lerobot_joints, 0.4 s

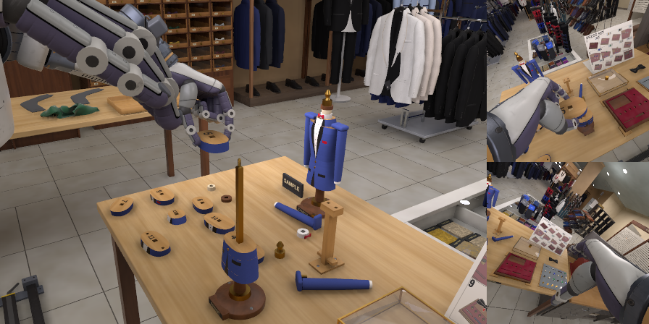R joints 112 99 -79 114 103 -65 -2, 448 -431 1366, 32 11 -94, 89 32 34, 96, tips 15 -12 123, 21 106 124, 4 106 125, -13 107 122, -28 104 102. L joints 63 26 -59 127 32 -109 107, 504 37 1199, 19 -38 -90, -89 -46 0, 28, tips 15 -17 124, 15 -74 125, 6 -45 62, -10 -43 56, -22 -41 51. Torso joints 855. Camera 551 -670 1458, 1 92 -40, 100 -1 0
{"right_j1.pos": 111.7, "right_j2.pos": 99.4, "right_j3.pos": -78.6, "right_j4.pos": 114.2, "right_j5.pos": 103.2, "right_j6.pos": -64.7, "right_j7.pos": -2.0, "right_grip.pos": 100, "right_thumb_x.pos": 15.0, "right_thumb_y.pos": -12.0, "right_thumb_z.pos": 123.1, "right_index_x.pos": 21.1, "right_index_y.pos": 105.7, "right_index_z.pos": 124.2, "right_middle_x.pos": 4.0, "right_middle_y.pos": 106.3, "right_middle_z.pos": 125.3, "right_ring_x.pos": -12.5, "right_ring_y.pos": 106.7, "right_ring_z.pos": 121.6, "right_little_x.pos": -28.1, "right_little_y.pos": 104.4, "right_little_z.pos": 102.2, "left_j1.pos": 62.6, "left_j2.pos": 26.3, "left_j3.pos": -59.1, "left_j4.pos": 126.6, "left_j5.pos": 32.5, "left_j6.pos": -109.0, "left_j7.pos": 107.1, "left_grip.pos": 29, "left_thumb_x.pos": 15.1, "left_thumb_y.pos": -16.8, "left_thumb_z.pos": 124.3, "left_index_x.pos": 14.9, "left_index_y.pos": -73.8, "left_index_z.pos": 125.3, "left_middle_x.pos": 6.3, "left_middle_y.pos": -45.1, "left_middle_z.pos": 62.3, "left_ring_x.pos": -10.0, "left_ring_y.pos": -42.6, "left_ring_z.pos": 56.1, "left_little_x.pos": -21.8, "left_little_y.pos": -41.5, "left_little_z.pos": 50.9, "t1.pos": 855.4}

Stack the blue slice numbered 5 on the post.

{"right_j1.pos": 111.8, "right_j2.pos": 99.4, "right_j3.pos": -78.5, "right_j4.pos": 114.3, "right_j5.pos": 103.2, "right_j6.pos": -64.8, "right_j7.pos": -1.9, "right_grip.pos": 100, "right_thumb_x.pos": 14.9, "right_thumb_y.pos": -12.0, "right_thumb_z.pos": 123.1, "right_index_x.pos": 21.1, "right_index_y.pos": 105.6, "right_index_z.pos": 124.2, "right_middle_x.pos": 3.9, "right_middle_y.pos": 106.3, "right_middle_z.pos": 125.3, "right_ring_x.pos": -12.6, "right_ring_y.pos": 106.7, "right_ring_z.pos": 121.6, "right_little_x.pos": -28.1, "right_little_y.pos": 104.4, "right_little_z.pos": 102.2, "left_j1.pos": 67.7, "left_j2.pos": 23.3, "left_j3.pos": -64.0, "left_j4.pos": 116.0, "left_j5.pos": 32.8, "left_j6.pos": -103.2, "left_j7.pos": 108.1, "left_grip.pos": 13, "left_thumb_x.pos": 16.4, "left_thumb_y.pos": -37.5, "left_thumb_z.pos": 120.3, "left_index_x.pos": 17.3, "left_index_y.pos": -54.0, "left_index_z.pos": 120.9, "left_middle_x.pos": 6.3, "left_middle_y.pos": -44.2, "left_middle_z.pos": 62.8, "left_ring_x.pos": -10.2, "left_ring_y.pos": -42.9, "left_ring_z.pos": 56.0, "left_little_x.pos": -21.4, "left_little_y.pos": -41.5, "left_little_z.pos": 50.9, "t1.pos": 854.7}
